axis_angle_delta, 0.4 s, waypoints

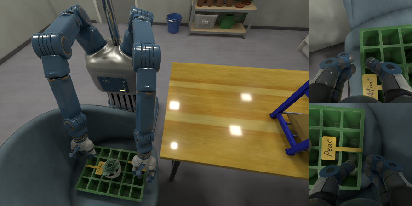R 591 -40 561, 39 0 -92, 0 -100 0, 20, tips 0 -22 116, 15 20 117, -15 20 117. L 637 282 561, 53 5 -84, 0 -100 -5, 19, tips 0 22 116, 15 -20 117, -15 -20 117. Camera 768 371 1292, -61 -12 -78, -15 99 -3

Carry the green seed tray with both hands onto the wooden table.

right position: 1.1 0.0 -2.8; rotation: 0.27 -0.79 0.55 0.3; gripper: 2.0; thumb: 0.0 0.1 -0.1; index: 0.0 0.0 0.0; middle: 0.0 0.0 0.0
left position: 1.6 0.0 -2.7; gripper: 2.0; thumb: 0.0 0.1 0.0; index: 0.0 0.0 0.0; middle: 0.0 0.0 0.0
